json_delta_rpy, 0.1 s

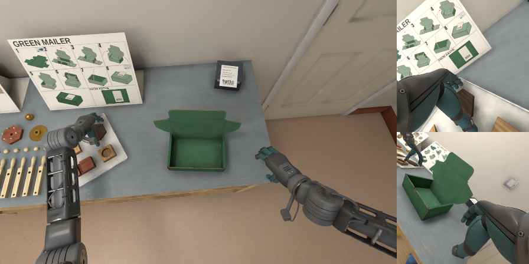R 348 -229 945, 21 8 -97, 88 41 22, 60, tips 15 10 124, 21 84 126, 4 84 125, -12 85 122. L 519 425 845, 0 1 -100, -100 -8 0, 96, tips 15 9 124, 21 -102 125, 4 -102 125, -13 -103 122. Base. Head 0 69. Camera 216 0 1617, 36 0 -93, 0 -100 0

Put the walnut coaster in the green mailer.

{"left": {"position": {"x": 0.0, "y": 0.0, "z": -2.4}}}
